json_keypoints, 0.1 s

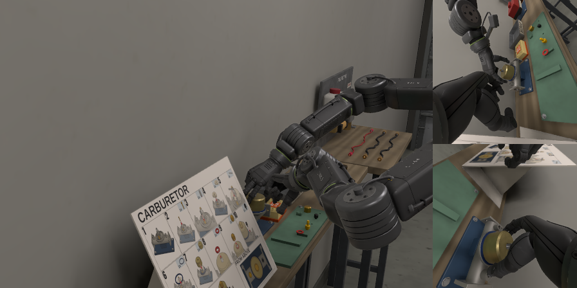R 594 -2 87, 34 -12 -93, 34 94 0, 70, tips 12 -2 104, 20 80 105, 5 80 105, -8 34 55, -18 34 49. L 497 128 128, 44 13 -89, -52 84 -14, 17, tips 14 -18 90, 14 -60 91, 5 -37 62, -8 -34 56, -18 -33 50. Base. Camera 95 1419 661, 39 -88 -27, -91 -42 5
{"right": {"points": [553.3, 12.4, 199.2, 578.9, -44.4, 87.3, 609.7, 39.7, 87.6], "thumb": [12.4, -1.8, 104.5], "index": [19.9, 80.3, 105.3], "middle": [5.2, 80.5, 105.1], "ring": [-8.1, 34.2, 54.9], "little": [-18.5, 33.7, 48.7]}, "left": {"points": [443.5, 113.5, 234.8, 486.9, 144.2, 125.6, 506.5, 112.7, 130.9], "thumb": [13.6, -18.5, 90.3], "index": [13.9, -60.4, 91.4], "middle": [5.3, -36.7, 62.4], "ring": [-8.3, -33.6, 55.6], "little": [-17.6, -32.8, 50.2]}, "base": [0.0, 0.0, 0.000]}

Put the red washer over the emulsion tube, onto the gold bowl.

{"right": {"points": [553.2, 12.8, 199.9, 578.9, -43.9, 88.0, 609.7, 40.2, 88.2], "thumb": [12.2, -1.7, 104.5], "index": [19.9, 80.4, 105.2], "middle": [5.2, 80.6, 105.1], "ring": [-8.1, 34.2, 55.1], "little": [-17.5, 32.7, 49.7]}, "left": {"points": [444.2, 101.5, 233.0, 484.1, 131.8, 122.3, 504.0, 100.5, 127.3], "thumb": [13.7, -18.1, 90.2], "index": [13.9, -60.0, 91.4], "middle": [5.3, -36.2, 62.4], "ring": [-8.4, -33.8, 55.2], "little": [-18.1, -32.8, 50.7]}, "base": [-0.1, 0.0, 0.000]}
